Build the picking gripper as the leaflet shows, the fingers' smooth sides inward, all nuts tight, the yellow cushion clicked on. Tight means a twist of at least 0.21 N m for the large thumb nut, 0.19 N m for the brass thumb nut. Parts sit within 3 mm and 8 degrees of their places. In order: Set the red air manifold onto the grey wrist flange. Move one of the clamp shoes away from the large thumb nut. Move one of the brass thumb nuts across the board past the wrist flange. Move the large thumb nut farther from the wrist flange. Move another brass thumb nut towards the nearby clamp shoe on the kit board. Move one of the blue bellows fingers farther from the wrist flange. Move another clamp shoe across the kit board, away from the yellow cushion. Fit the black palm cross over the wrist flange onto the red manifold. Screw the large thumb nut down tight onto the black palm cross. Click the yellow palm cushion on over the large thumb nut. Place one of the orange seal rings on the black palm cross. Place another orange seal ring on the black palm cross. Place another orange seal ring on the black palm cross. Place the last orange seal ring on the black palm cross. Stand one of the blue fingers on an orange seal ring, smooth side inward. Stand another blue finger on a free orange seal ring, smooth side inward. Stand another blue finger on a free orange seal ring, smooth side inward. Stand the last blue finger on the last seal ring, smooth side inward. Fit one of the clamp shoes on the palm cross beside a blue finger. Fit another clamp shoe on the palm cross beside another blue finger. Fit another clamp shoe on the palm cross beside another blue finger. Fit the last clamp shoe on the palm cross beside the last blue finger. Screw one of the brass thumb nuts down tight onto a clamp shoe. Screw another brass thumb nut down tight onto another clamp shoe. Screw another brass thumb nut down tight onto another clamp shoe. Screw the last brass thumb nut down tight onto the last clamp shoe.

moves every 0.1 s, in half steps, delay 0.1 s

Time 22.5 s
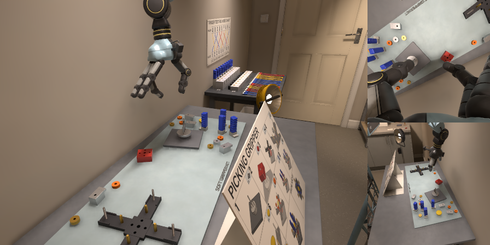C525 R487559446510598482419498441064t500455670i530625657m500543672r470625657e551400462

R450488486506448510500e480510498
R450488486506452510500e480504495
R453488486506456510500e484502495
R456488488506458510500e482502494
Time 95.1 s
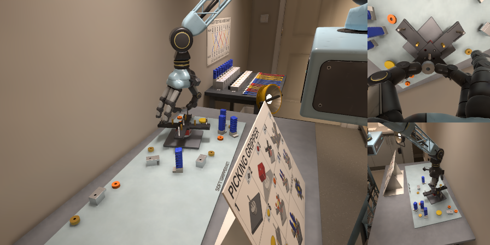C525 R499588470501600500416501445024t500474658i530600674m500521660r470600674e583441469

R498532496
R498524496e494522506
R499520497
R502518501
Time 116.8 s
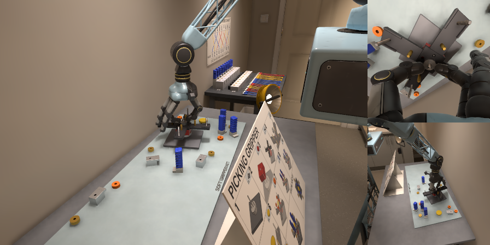C525 R499599470499600501405499469020t500479658i530599675m500523661r470603672e578446471

Rt500499500m500501500r500501500
hold
Rt500499500
Rt500498500m500502500r500500499
Rt500496500m500504500r500501499
Rt500492500i500509496m500507500r500504497
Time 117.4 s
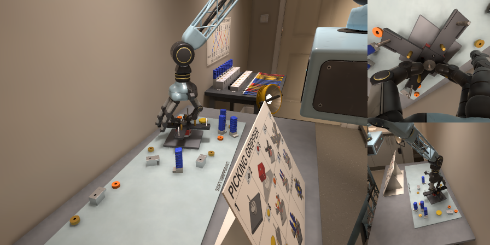C525 R499599470499600501405500470023t500477658i530599675m500524661r470604672e578446471

Ri500516491m500505500r500514490
Rt500495500i500514491m500502500r500516489
Ri500508494r500514490
Ri500505496
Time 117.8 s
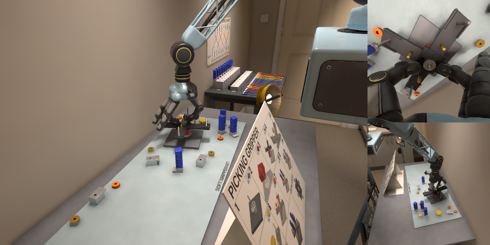C525 R499600470500600501405500470035t500470658i530613666m500529661r470619662e577446471

Rt500499500i500505496m500499499r500503497
Ri500505496
R500500500500496500500i500505496r500501499
R500500500500466500500i500505496e510510503
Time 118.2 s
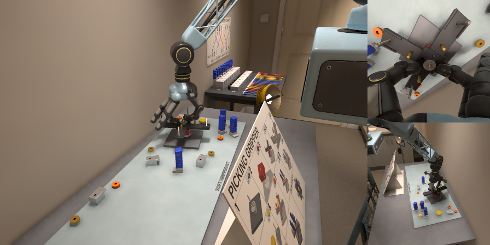C525 R499600470500600501405500470035t500470658i530617664m500528660r470623658e577446471

R500500500500434500500i500505496
R500500500500418500500i500505495e511514504
R498500499500422500500t500502500i500504496m500498500
R498502499501450498500t500505500m500495500
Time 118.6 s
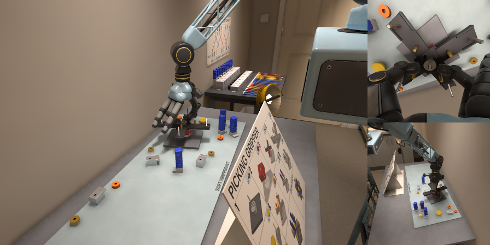C525 R499599470500600500427500431035t500470658i530621660m500528660r470624657e579448471

R500500500500480500500
R500500500500496500500t500504500m500495500
Rt500503500m500495500
Rt500503500m500495500
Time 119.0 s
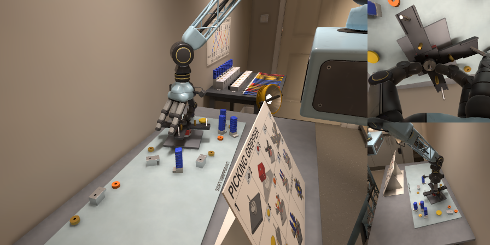C525 R499600470500600500439500421026t500474658i530620661m500523660r470624657e580448472

Rt500503500m500501500
Rt500504500m500501500
Rt500504500
Rt500504500
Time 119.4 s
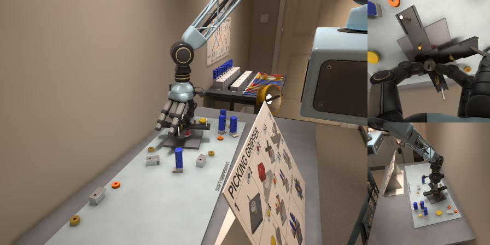C525 R499600470500600500439500421022t500478658i530620661m500523660r470624657e579448472

Rt500504499
Rt500499499m500499499
Rt500504497i500503498m500490496r500497502
Rt500509494i500499501m500481490r500493506
R500498500500506500500t500514491i500495504m500475486r500492506e504502500
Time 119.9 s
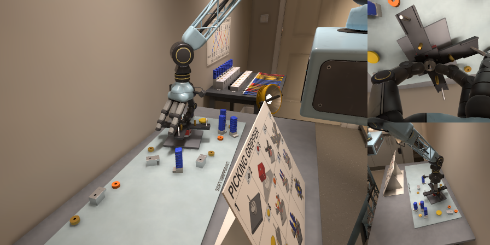C525 R499600470500600500439500421020t500479658i530621660m500523660r470622659e579448472

R500498500500534500500i500492507r500492506
R500498500500566500500t500515491i500492506r500492506e492494498
R499498502500582500500i500493505r500492505
R500500500500580500500i500495503r500492505e492492498
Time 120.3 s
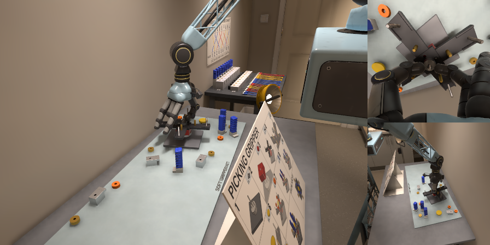C525 R499600470500600500418500443019t500479658i530612668m500522660r470612666e579448471

R500500500500552500500i500499501r500492505
R501500498500524500500r500492505
Ri500503498r500492505
Rr500491504
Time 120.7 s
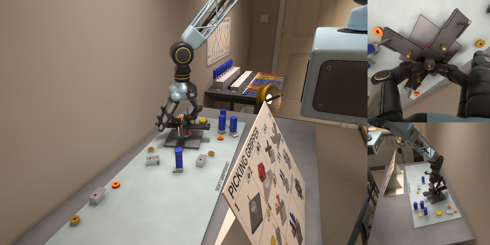C525 R499600470500600501405500470020t500479659i530606672m500522660r470605671e577446471

Rt500512493i500501499m500481490r500494503
Rt500504498i500501499m500493497r500499501
Rt500499500i500501499m500501500r500501499
hold
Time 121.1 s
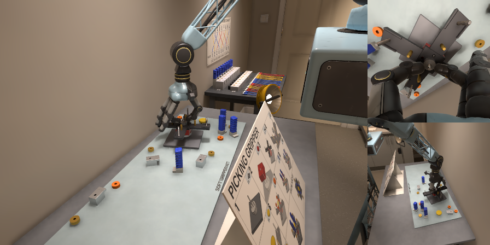C525 R499599470500600501405500469020t500479659i530603674m500522660r470604672e578446471

Rt500498500
Rm500502500
Rt500496500m500504500r500499501
R499500502500500500500t500492500i500512493m500507500r500502499
Rt500492500i500518488r500512492
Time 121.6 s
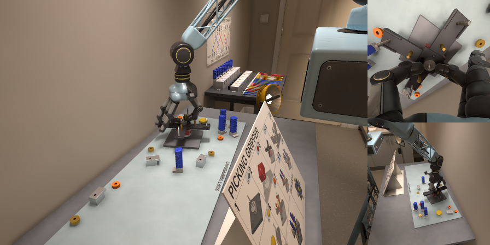C525 R499600470500600501405500470024t500477659i530601675m500524660r470605670e577446471

R500500500i500514490m500502500r500513491
Rt500497499i500514489r500513491
hold
Rr500506496
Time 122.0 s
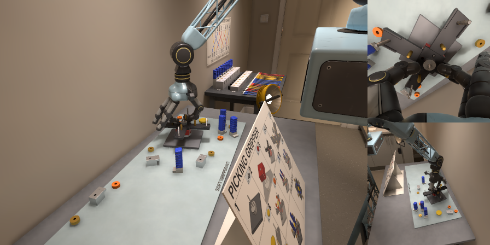C525 R499600470500600501405500470036t500470658i530615666m500529661r470618662e578446471

Ri500505496r500504497
R500500500500494500500i500504497
R500500500500466500500
R500500500500436500500e510510503
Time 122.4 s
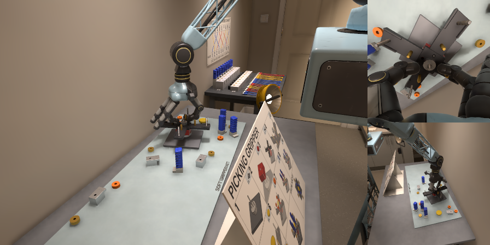C525 R499600470500600501405500469036t500469657i530623658m500529661r470625657e577446471

R500500500500418500500
R500500500500420500500t500502500m500498499e511514504
R498500499500448500500t500505500m500494499
Rm500495500
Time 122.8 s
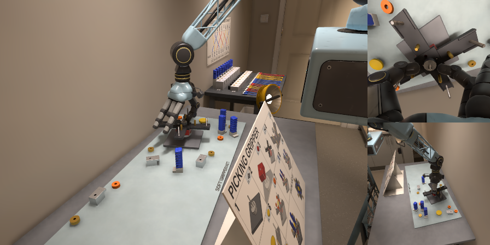C525 R499600470500600500432500426036t500469657i530624658m500528660r470625657e579448472

R500498500m500495500
Rt500503500m500495500
Rm500495500
Rt500503500m500500499
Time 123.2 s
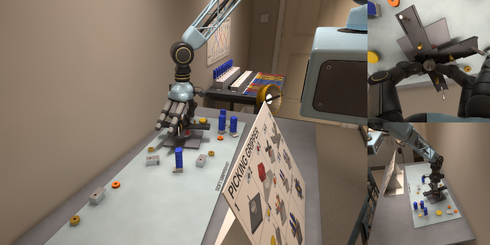C525 R499600470500600500439500421026t500474658i530624658m500523660r470625657e580449472

Rt500504500m500500499
Rt500504500
Rt500504500
R500500500t500504500
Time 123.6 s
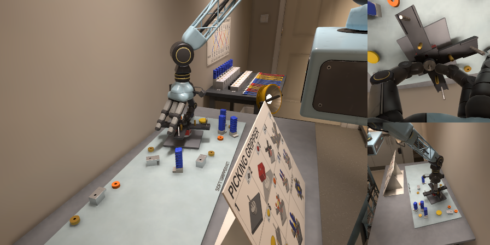C525 R499600470500600500439500421022t500478658i530624658m500523660r470625657e580448472

Rt500499500
Rt500503497i500499500m500491496r500498502
Rt500509494i500496503m500482491r500495505
R500500500500504500500t500514492i500493506m500475486r500491507
R500500500500534500500i500493505r500492507e494498499
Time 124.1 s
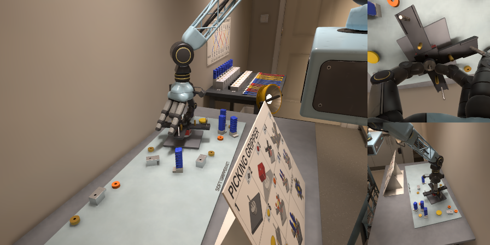C525 R499600470500600500438500421021t500479658i530617663m500523660r470621660e580449472

R500500500500566500500i500495504r500492506e492494498
R500500500500584500500i500495503r500492506
R503500499500580500500i500494504r500492505e490490497
R500500500500552500500m500477487r500492505
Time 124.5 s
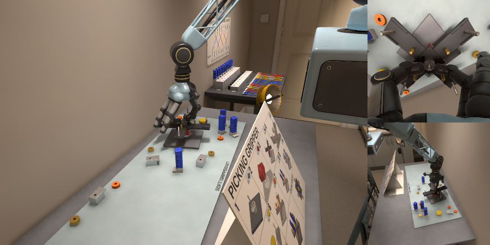C525 R499600470500600501410500456019t500479658i530610669m500521660r470611668e578447471

R501500498i500494504r500494504
Rr500493504
Ri500497501r500495503
Rt500511493i500499500m500482490r500498501
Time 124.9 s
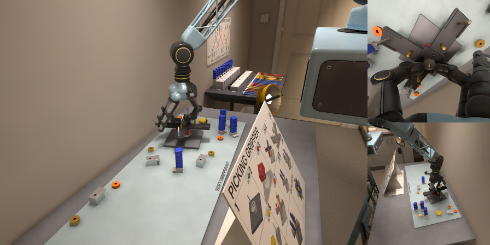C525 R499599470500600501405500469019t500479658i530603673m500522660r470605672e577446471

Rt500504498i500502499m500493497r500501500
Rt500499500m500500501
Rm500501500
Rt500498500r500499500
Rm500502500r500501500
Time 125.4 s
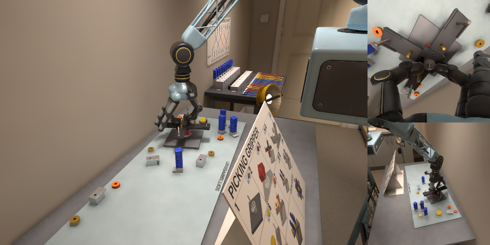C525 R499600470500600501405500470020t500478658i530605672m500522661r470607671e578446471

Rt500496500m500504500r500502499
Rt500492500i500506496m500507500r500503498
Ri500510493r500508494
Ri500514490m500503500r500508494
